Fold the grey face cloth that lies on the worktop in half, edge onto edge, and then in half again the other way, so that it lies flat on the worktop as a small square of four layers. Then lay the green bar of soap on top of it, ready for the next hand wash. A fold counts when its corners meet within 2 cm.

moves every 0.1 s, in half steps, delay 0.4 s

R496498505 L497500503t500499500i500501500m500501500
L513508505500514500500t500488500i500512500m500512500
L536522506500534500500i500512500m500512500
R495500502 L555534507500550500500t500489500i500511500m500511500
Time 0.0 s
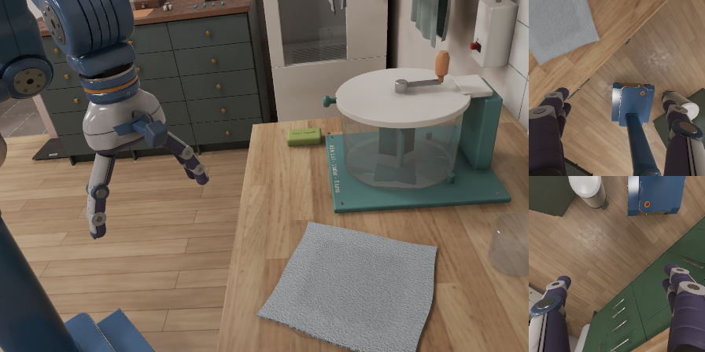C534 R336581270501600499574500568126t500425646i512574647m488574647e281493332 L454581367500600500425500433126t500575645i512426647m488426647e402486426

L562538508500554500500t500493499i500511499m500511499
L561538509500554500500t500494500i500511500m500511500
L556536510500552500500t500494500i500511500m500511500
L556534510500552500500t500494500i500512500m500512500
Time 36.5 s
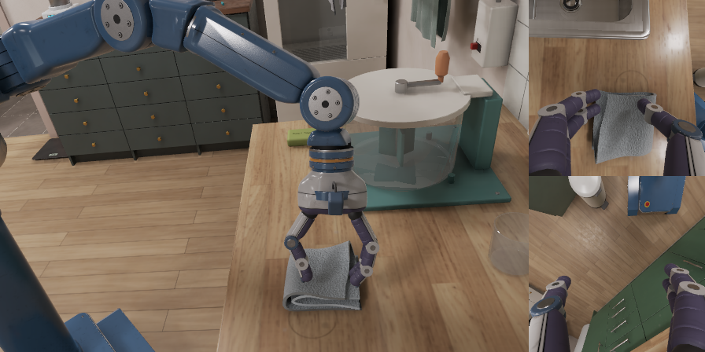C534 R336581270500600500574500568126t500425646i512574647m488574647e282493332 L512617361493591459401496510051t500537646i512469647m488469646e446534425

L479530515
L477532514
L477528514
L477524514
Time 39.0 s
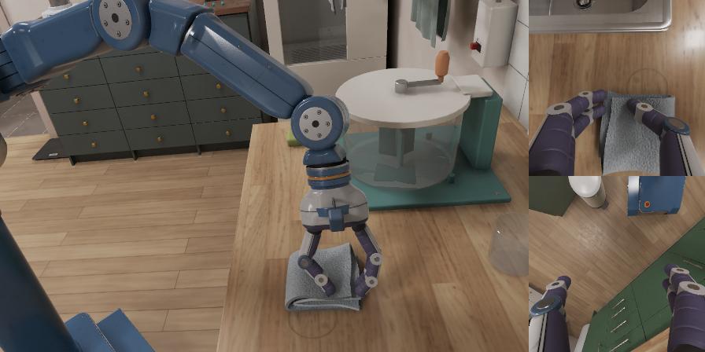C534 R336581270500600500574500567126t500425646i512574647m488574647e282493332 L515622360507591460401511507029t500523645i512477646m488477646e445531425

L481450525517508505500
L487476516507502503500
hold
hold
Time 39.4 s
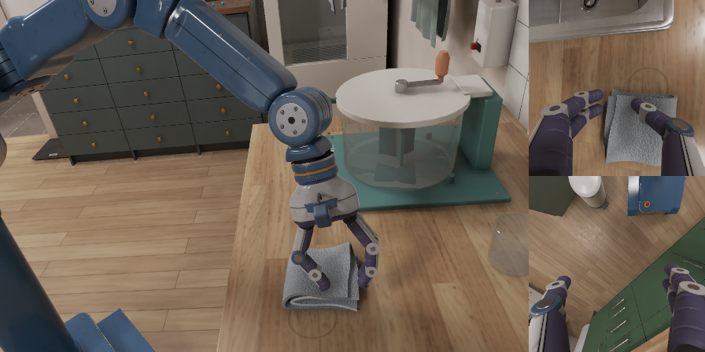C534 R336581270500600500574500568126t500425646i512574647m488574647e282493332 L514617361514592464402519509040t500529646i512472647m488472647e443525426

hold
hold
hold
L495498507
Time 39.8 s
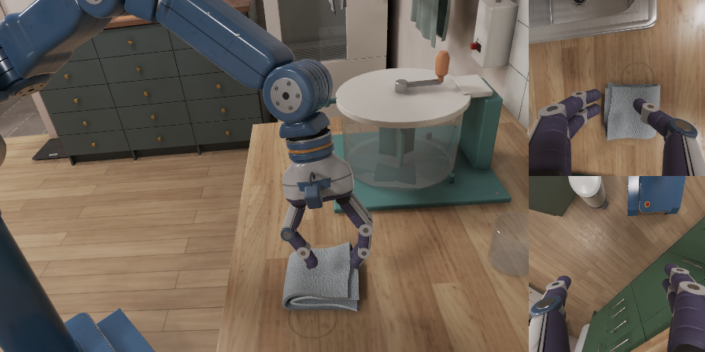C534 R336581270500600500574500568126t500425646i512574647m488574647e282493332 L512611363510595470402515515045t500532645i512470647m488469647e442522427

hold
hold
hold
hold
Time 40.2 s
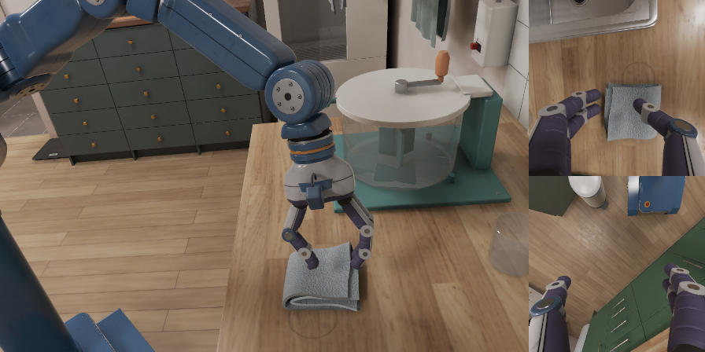C534 R336581270500600500574500567126t500425646i512574647m488574647e282493332 L512611363510595470402515515045t500532645i512470647m488469647e442522427

L483496543506514502500t500510500i500490500m500491500
L469498576510526506500t500517500i500483500m500484500
L466496594512532507500t500515500m500485500
L467498597514532508500
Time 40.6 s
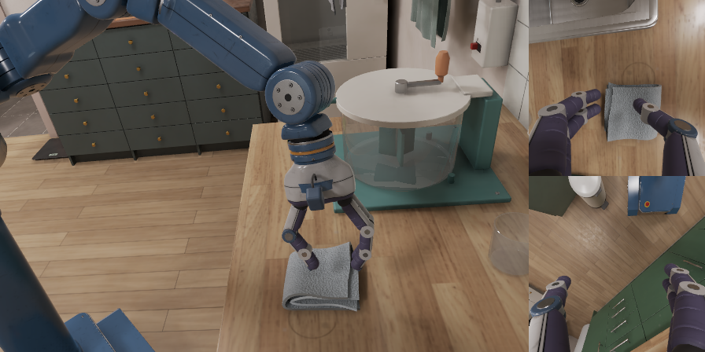C534 R336581270500600500574500567126t500425646i512574647m488574647e282493332 L512611363510595470402515515045t500532645i512470647m488469647e442522426

L465498596516532509500
L465498596516534509500
L465498596516534509500
L464498600516534509500
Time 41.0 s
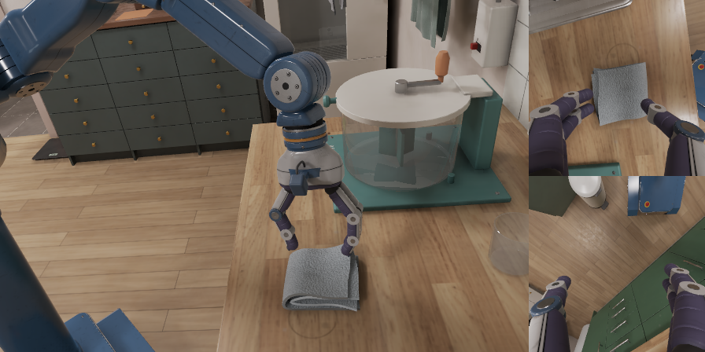C534 R336581270500600500574500567126t500425646i512574647m488574647e282493332 L507612375502597474406511532071t500545646i512457647m488457647e443518435

L462498599517532507500
L461498601516534509500
L464496600516534509500
L465496602518534509500
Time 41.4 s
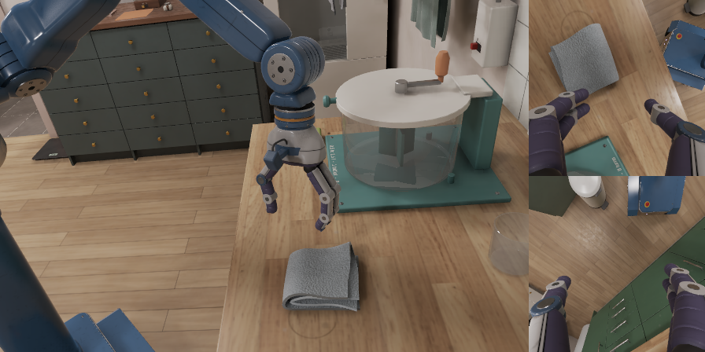C534 R336581270500600500574500567126t500425646i512574647m488574647e282493332 L500612394491598484417501555078t500548645i512453647m488453647e444515448

L470496600518534509500
L476498602515534510500
L484496608508534512500
L492494611499532513500
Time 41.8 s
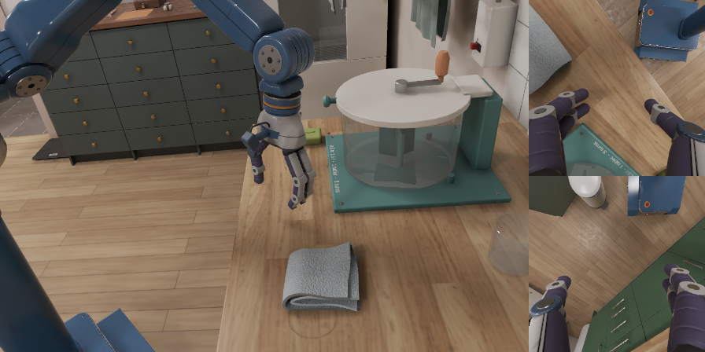C534 R336581270500600500574500567126t500425646i512574647m488574647e282493332 L493612412484599497434492574078t500548645i512453647m488453647e444514462

L499494614494532515500
L506494614494532515500
L511492612493534517500
L513492607492534514500
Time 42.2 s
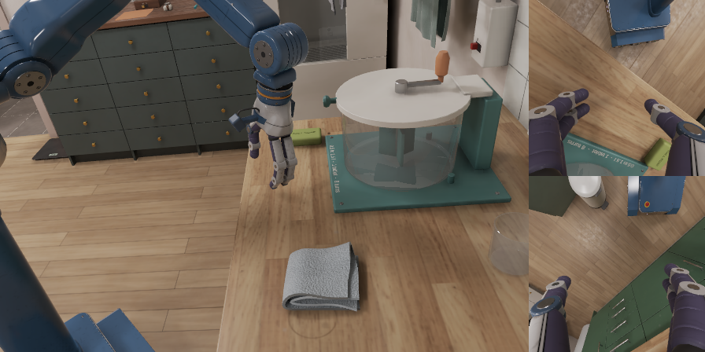C534 R336581270500600500574500567126t500425646i512574647m488574647e282493332 L489613432479597510456482588078t500548645i512453647m488453647e443520478

L520490601492528510500
L528488602490522504500
L540488598488518497500
L549488593488514493500
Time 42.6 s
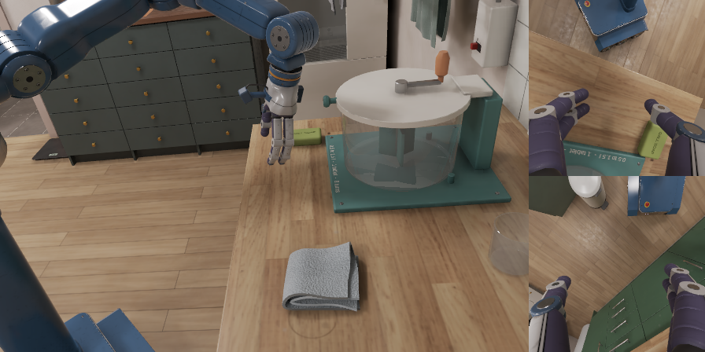C534 R336580271500600500574500567126t500425646i512574647m488574647e282493332 L492613452471595509481485597078t500548645i512453647m488453647e442535495

L545486576489512489500
L536486555491510490500
L513490531
hold
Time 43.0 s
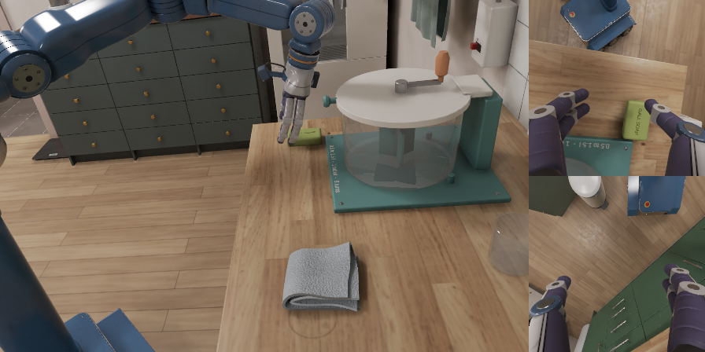C534 R336581270500600500574500567126t500425646i512574647m488574647e282493332 L501613470469595506499494600078t500548645i512453647m488453647e442541498

L486492507
hold
hold
hold
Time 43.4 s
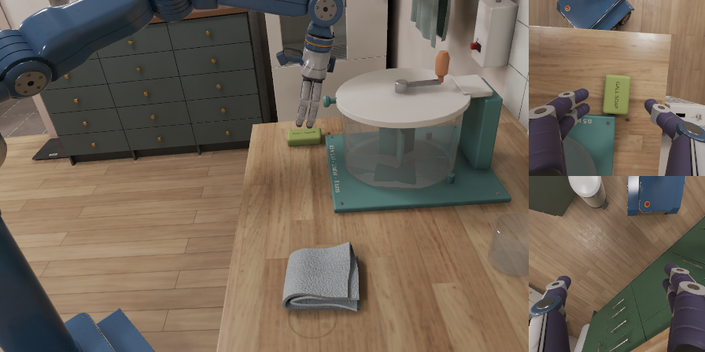C534 R336581270500600500574500567126t500425646i512574647m488574647e282493332 L511612480474597501506500600078t500548645i512453647m488453647e445538492

hold
L482494508
L479496509
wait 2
L484492508
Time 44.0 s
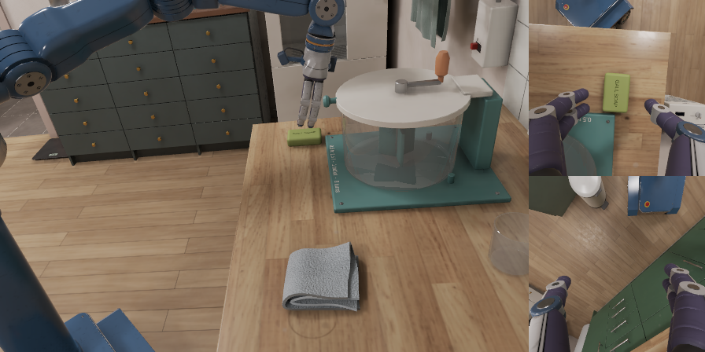C534 R336581270500600500574500567126t500425646i512574647m488574647e282493332 L512612480475597502506500600078t500548645i512453647m488453647e445538492

hold
L482506508t500497500i500501500m500501500
L482532508500502500500t500492500i500505500m500505500
L481548510t500497500i500502500m500502500
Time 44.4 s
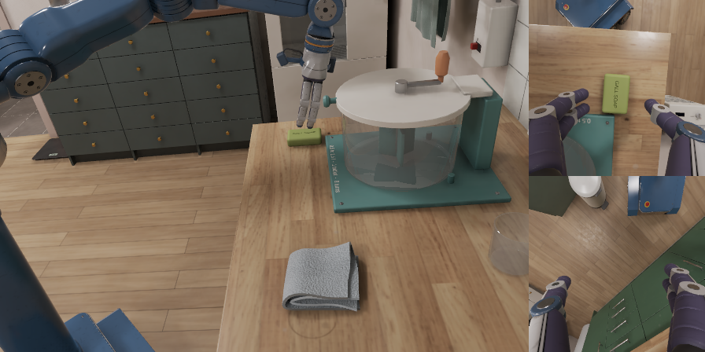C534 R336581270500600500574500567126t500425646i512574647m488574647e282493332 L511612481474597501506500600078t500548645i512453647m488453647e445539493

L482544508t500492500i500507500m500507500
L482534508499502497500t500501500i500502500m500501500
L482524508m500501500
L482512508
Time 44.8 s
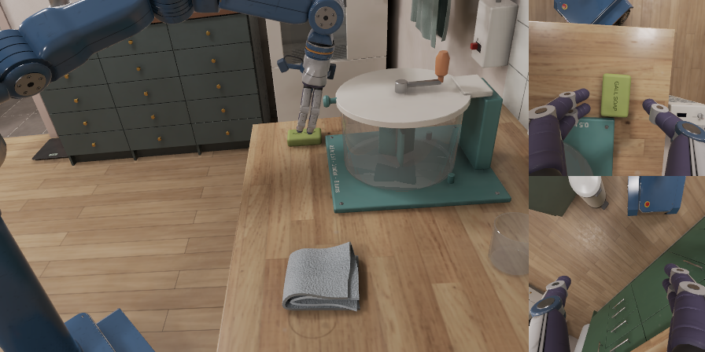C534 R336581270500600500574500568126t500425646i512574647m488574647e282493332 L511618481474597502507500600071t500544646i512455647m488455647e445540492

L483500506
hold
hold
Lt500488500i500512500m500512500
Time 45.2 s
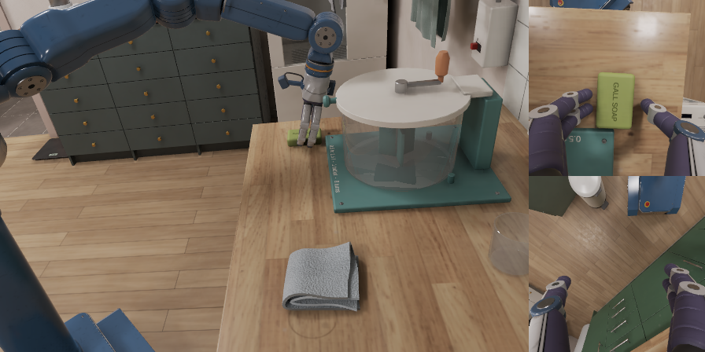C534 R336581270500600500574500568126t500425646i512574647m488574647e282493332 L511626481475597502508500600068t500543646i512458647m488458647e446542491

hold
Lt500488500i500512500m500512500
Lt500499500i500501500m500501500
Lt500494498i500505499m500504499
Lt500487497i500509498m500509498
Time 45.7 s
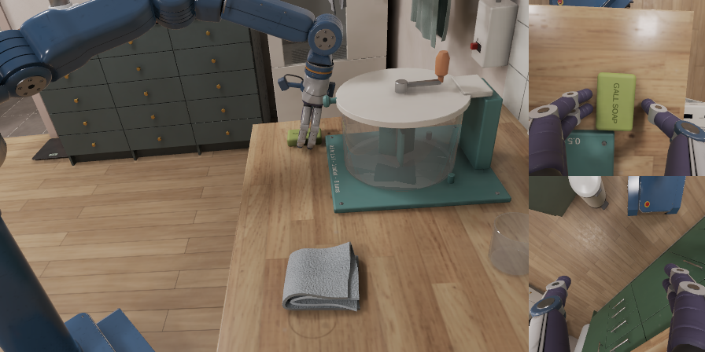C534 R336581270500600500574500567126t500425646i512574647m488574647e282493332 L511627481475597502508500600065t500542646i512460647m488459647e446542491

Lt500484496i500512498m500511498
Li500512498m500511498
Lt500484496i500513497m500513497
hold
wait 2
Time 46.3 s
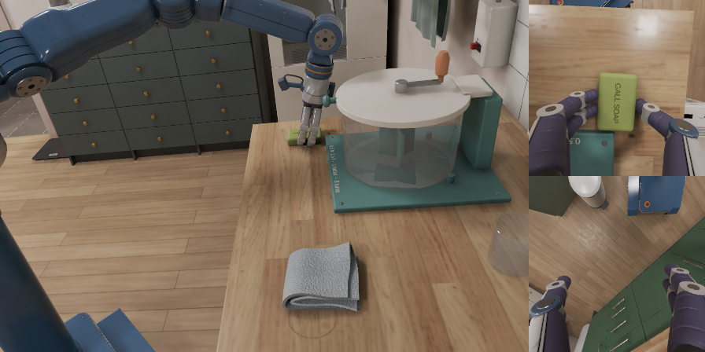C534 R336581270500600500574500567126t500425646i512574647m488574647e282493332 L511627481475597502508500600047t500532645i512468646m488468646e446542491

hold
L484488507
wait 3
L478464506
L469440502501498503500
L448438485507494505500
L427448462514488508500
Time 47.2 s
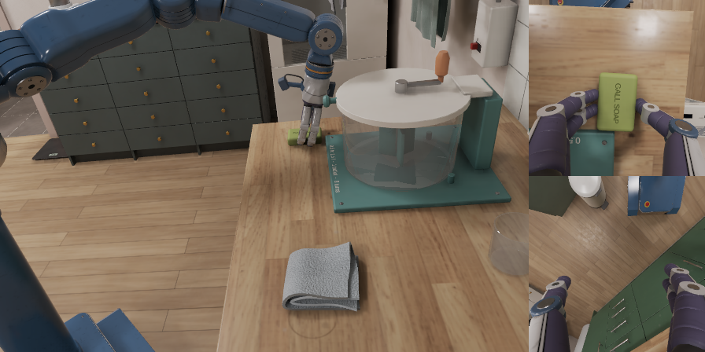C534 R336581270500600500574500567126t500425646i512574647m488574647e282493332 L511626481475597502508500600047t500532645i512468646m488468646e446542491

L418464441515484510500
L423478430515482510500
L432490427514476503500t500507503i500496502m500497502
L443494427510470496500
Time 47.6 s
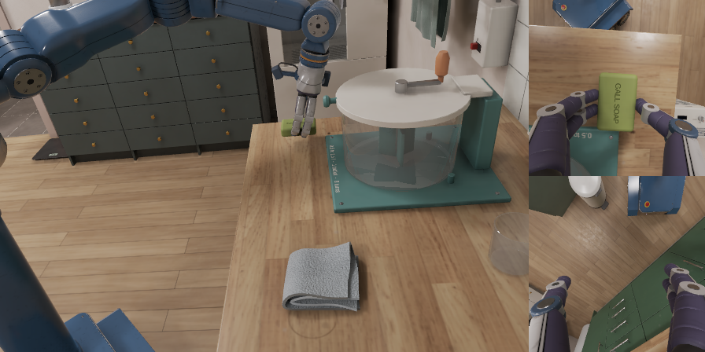C534 R336581271500600500574500567126t500425646i512574647m488574647e282493332 L506617477473596504505497600047t500532645i512468646m488468646e443542497

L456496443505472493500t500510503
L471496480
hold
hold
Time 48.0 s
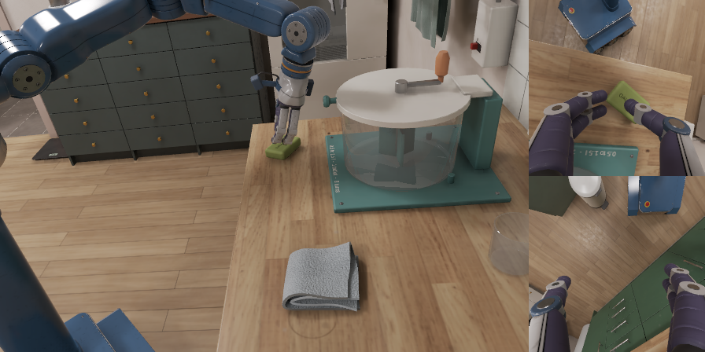C534 R336581270500600500574500567126t500425646i512574647m488574647e282493332 L495614459470595511491485598028t500522644i512477645m488477645e442539497

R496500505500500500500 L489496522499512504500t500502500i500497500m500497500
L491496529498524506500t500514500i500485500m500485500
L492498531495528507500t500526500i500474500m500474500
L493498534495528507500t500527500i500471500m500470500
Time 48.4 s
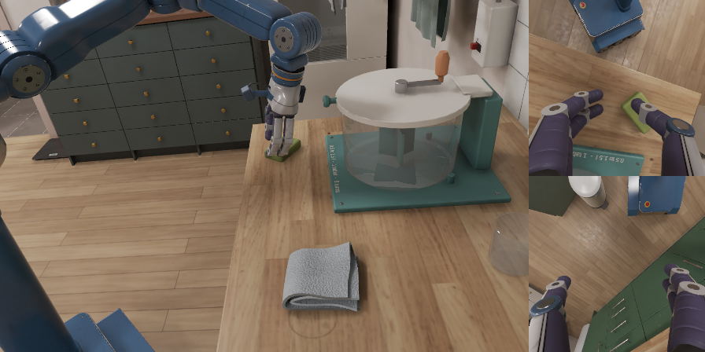C534 R336581270500600500574500568126t500425646i512574647m488574647e282493332 L492614453471595510481484597038t500529645i512473647m488473646e442535495

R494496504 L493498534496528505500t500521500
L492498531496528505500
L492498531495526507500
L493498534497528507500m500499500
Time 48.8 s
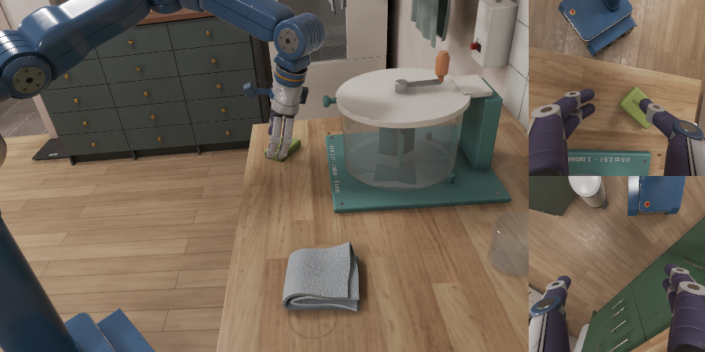C534 R336581270500600500574500568126t500425646i512574647m488574647e282493332 L493615455470594513499486599073t500546646i512456647m488456647e443535494

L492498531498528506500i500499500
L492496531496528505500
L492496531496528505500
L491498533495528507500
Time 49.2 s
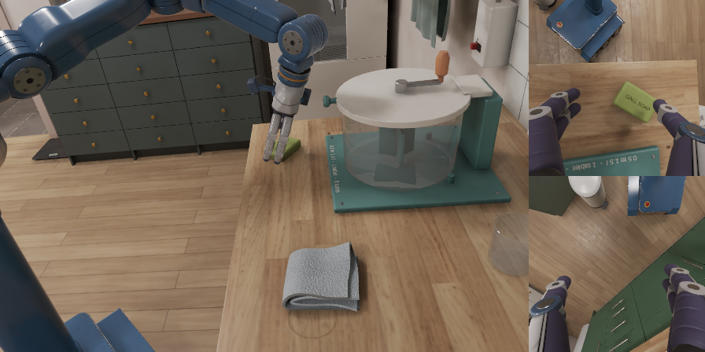C534 R336581271500600500574500568126t500425646i512574647m488574647e282493332 L494616459469594516519490598103t500561646i512441647m488440647e443535494

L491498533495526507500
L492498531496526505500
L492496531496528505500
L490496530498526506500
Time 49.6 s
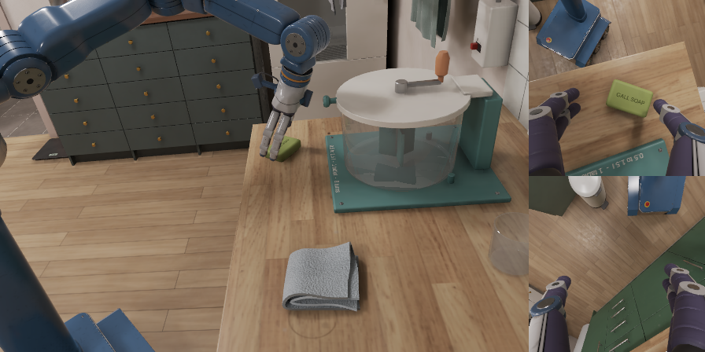C534 R336581271500600500574500568126t500425646i512574647m488574647e282493332 L495617463470593520541494591104t500561646i512440647m488440647e443536494

L488494525499516504500
hold
L486492514
hold
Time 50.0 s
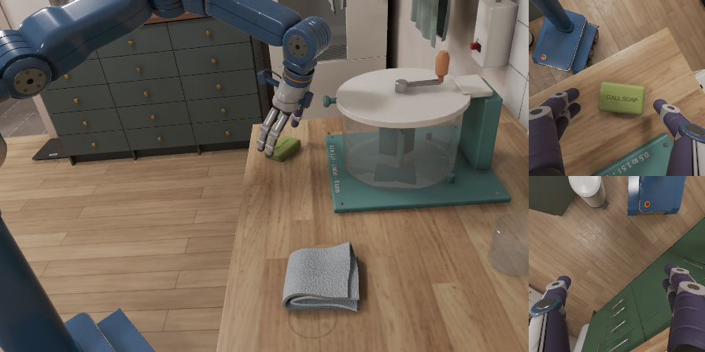C534 R336581270500600500574500568126t500425646i512574647m488574647e282493332 L497618467470593522559499581104t500561646i512440647m488440647e443537494

hold
L487514516498498499500t500498500i500501500m500501500
L488536519497498497500t500492501i500505501m500506501
L490538520t500497500i500501500m500502500
L489524517499500497500t500492501i500506501m500506501
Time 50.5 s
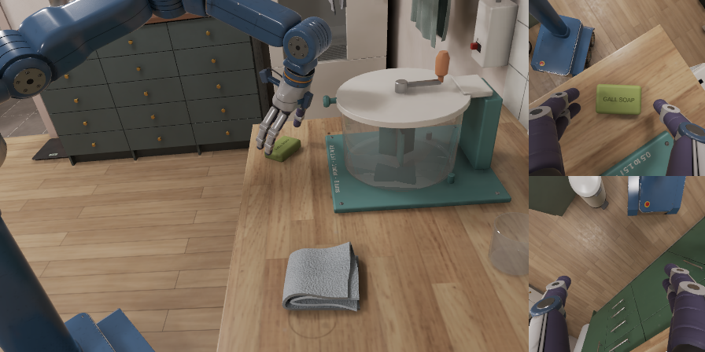C534 R336581270500600500574500568126t500425646i512574647m488574647e282493332 L497618468471593524563500578104t500561646i512440647m488440647e443537494

L488508514t500501500i500501500m500501500
L484496513498498499500t500494500i500506500m500506500
Lt500491500i500508500m500510501
Lt500485499i500512500m500513500
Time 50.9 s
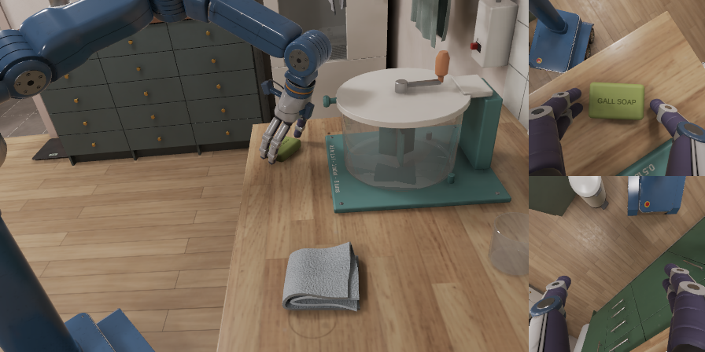C534 R336581271500600500574500568126t500425646i512574647m488574647e282493332 L497626469472593522562500578096t500556646i512443647m488443647e444539494

Lt500486499i500512500m500515500
Lt500489499i500510500m500516500
L487494516503500499500t500489499i500513499
Lt500488498i500514499m500512500
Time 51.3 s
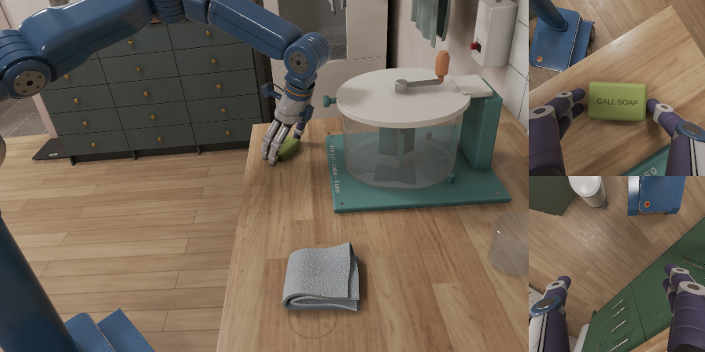C534 R336581270501600500574500568126t500425646i512574647m488574647e282493332 L497627469472594521562501579085t500549647i512450647m488445647e444540494

Lt500487498i500515499m500513500
Lt500484498i500517499m500515500
Li500518498m500516500
hold
hold
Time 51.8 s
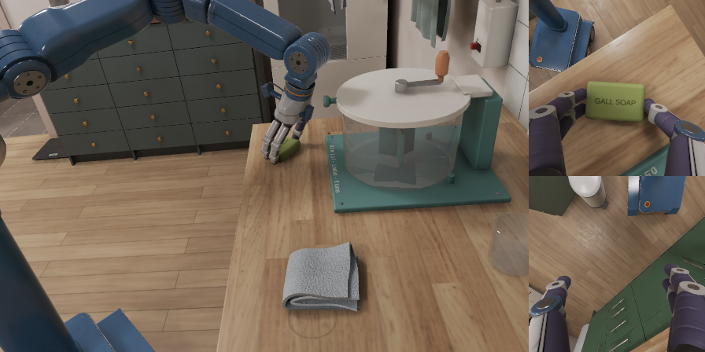C534 R336581270501600500574500568126t500425646i512574647m488574647e282493332 L497627469472594521562501578075t500544646i512452647m488451646e444540494

L488476514504498501500
L487458510506498502500
L484452491504492500500
L480458475505486498500i500515499m500512499
L480468468504476495500
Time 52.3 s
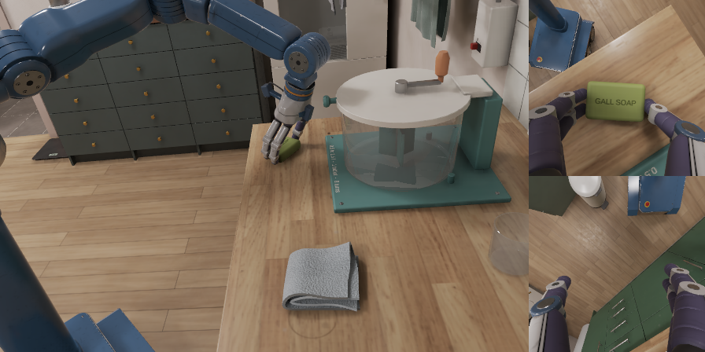C534 R336581270501600500574500568126t500425646i512574647m488574647e282493332 L497627469472594521562501578075t500544646i512453647m488452646e444540494

L481478467502468490500
L482486465503462488500
L481490462502462490500
L481490456502462490500
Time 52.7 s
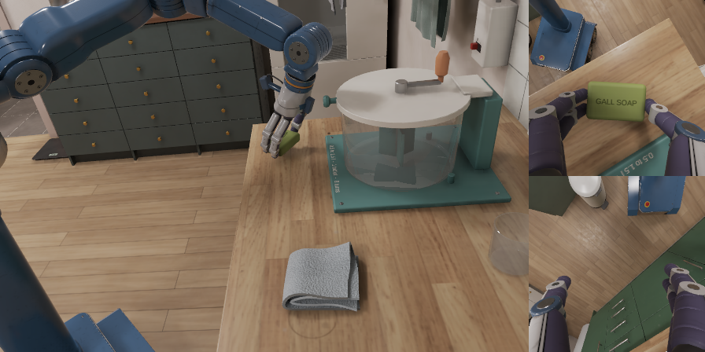C534 R336581271500600500574500568126t500425646i512574647m488574647e282493332 L497620465471593522558499581075t500545646i512454647m488453647e444536492

L481488451501462487500
L482490449501464487500
L483490450501464487500
L489490452503464488500
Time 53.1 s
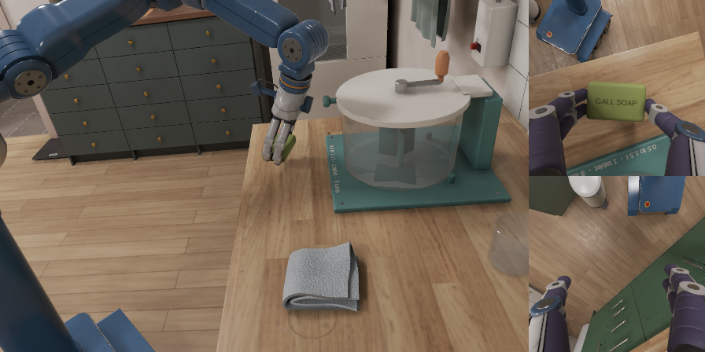C534 R336581271500600500574500568126t500425646i512574647m488574647e282493332 L496618455474595517536493593075t500545646i512454647m488453646e444531488

R494498504 L492492451502462490500
L494492450499462493500
L497492449495462496500
L501492451494462498500
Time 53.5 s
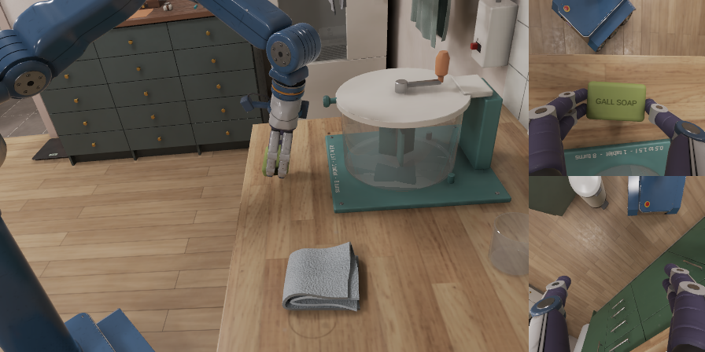C534 R336581270500600500574500568126t500425646i512574647m488574647e282493332 L494617441479597512509489599075t500545646i512454647m488453646e445525482

L505492450494462500500
L507492451493462501500
L508492449491460501500
L508492449491462501500
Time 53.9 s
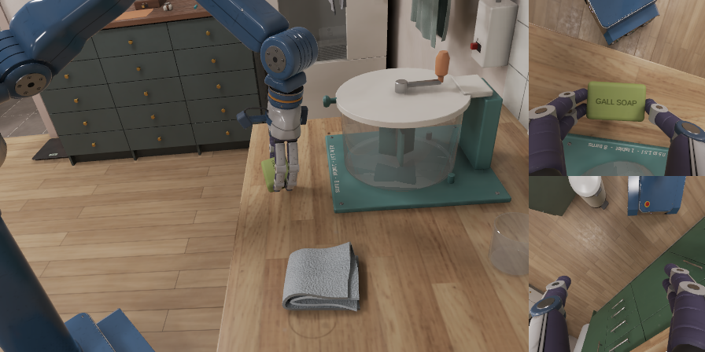C534 R336581270500600500574500568126t500425646i512574647m488574647e282493332 L494616428482598507481489598075t500545646i512454647m488453646e445519472

L509492452491462501500
L509492452493462501500
L509492452493462501500
L509494450493462501500
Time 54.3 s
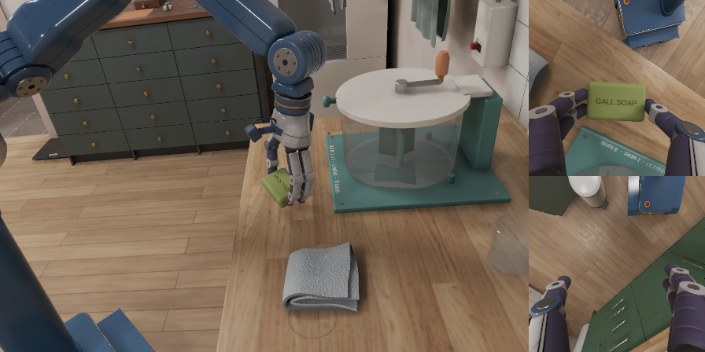C534 R336581270500600500574500568126t500425646i512574647m488574647e282493332 L497615416481598497454493589075t500545646i512454647m488453646e446518461

L509494450493462501500
L509492452492462499500
L509492450492460499500
L509492450493462501500
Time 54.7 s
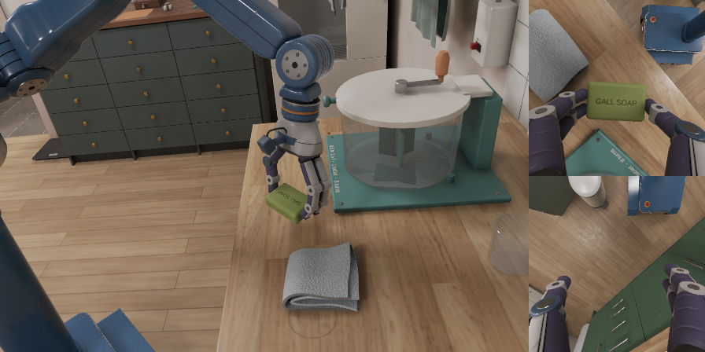C534 R336581271500600500574500568126t500425646i512574647m488574647e282493332 L500614403482597487432497573075t500545646i512454647m488453646e446518452

L509494452493462501500
L509494450491462501500
L509494450493462501500
L507494451494462500500
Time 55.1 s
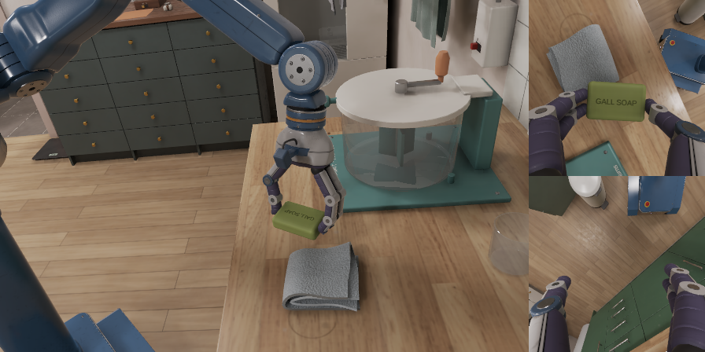C534 R336581271500600500574500568126t500425646i512574647m488574647e282493332 L503613390486596477414500551075t500545646i512454647m488453646e446519445

L506494459494468500500
L502494479496480500500
hold
hold
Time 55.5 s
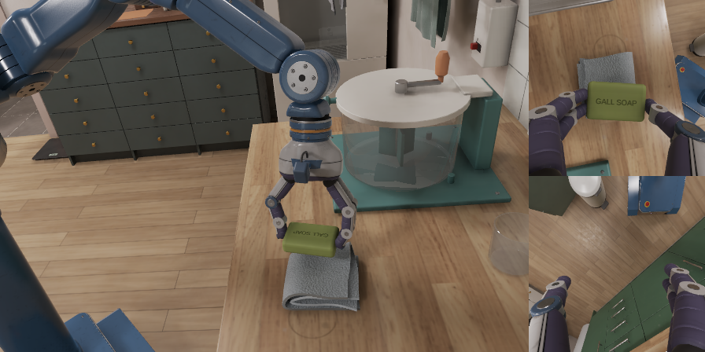C534 R336581270500600500574500568126t500425646i512574647m488574647e282493332 L506613377492595470403500526075t500545646i512454647m488453646e445521437

hold
hold
hold
L499496508
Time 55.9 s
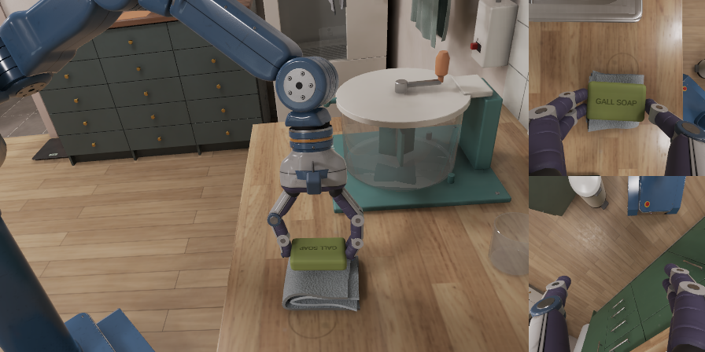C534 R336581270500600500574500568126t500425646i512574647m488574647e282493332 L507613370496594466401500511075t500545646i512454647m488453646e444521433

hold
hold
hold
L495514507
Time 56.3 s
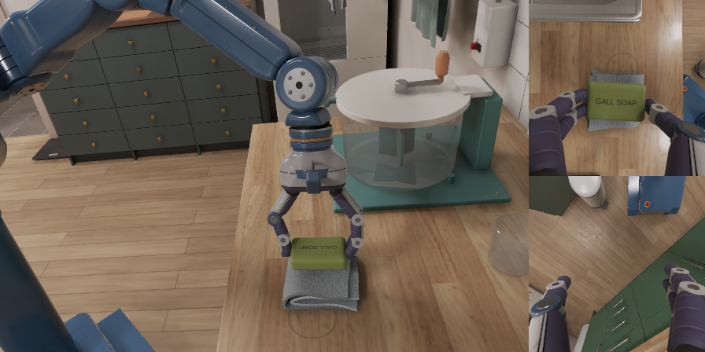C534 R336581270500600500574500568126t500425646i512574647m488574647e282493332 L507612371496594466401500511075t500545646i512454647m488453646e444521433

L494528504
L494532504
L496524505
L495518507
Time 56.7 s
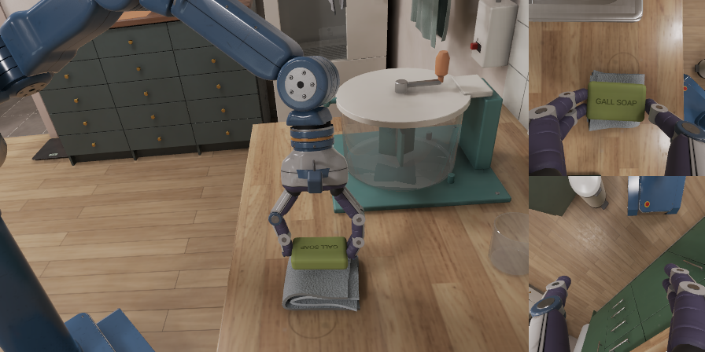C534 R336581271500600500574500568126t500425646i512574647m488574647e282493332 L507612371496594466401500511075t500545646i512454647m488453646e444522433

L495512507t500487499i500512500m500509500
Lt500495500i500504500m500503500
Lt500501500i500499500m500499500
Lt500503500i500497500m500497500
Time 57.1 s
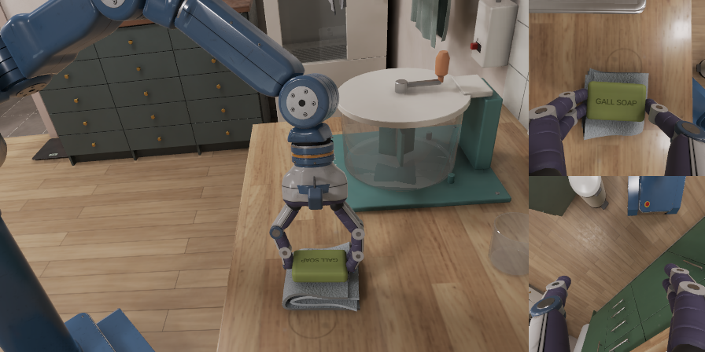C534 R336581270500600500574500568126t500425646i512574647m488574647e282493332 L507619370496594466401500511075t500545646i512454647m488453646e445525432

Lt500505500i500495500m500495500
Lt500508500i500494500m500494500
Lt500506500i500497500m500497500
Lt500503500
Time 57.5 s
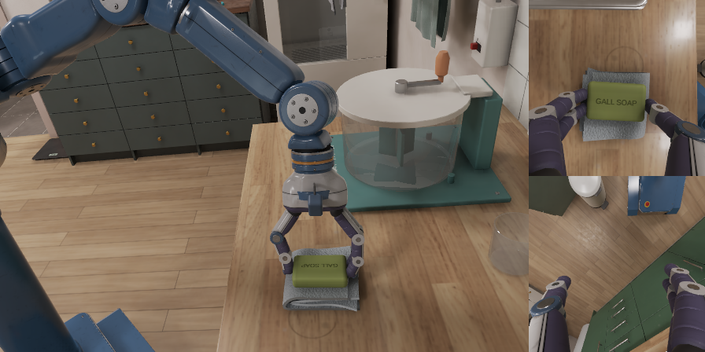C534 R336581271500600500574500568126t500425646i512574647m488574647e282493332 L507621370496594466401500511077t500546646i512453647m488452646e445526431

hold
hold
hold
L496476511t500505500i500495500m500495500
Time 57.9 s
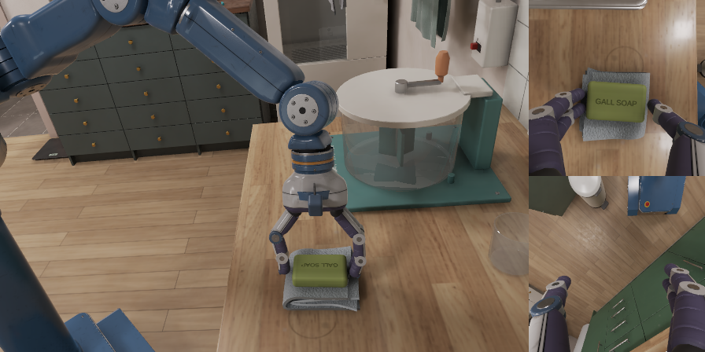C534 R336581270500600500574500568126t500425646i512574647m488574647e282493332 L507621370496594466401500511089t500553646i512447647m488447646e445526431

L494452515
L486428518m500496500
L476416523
L464410524
L453414524
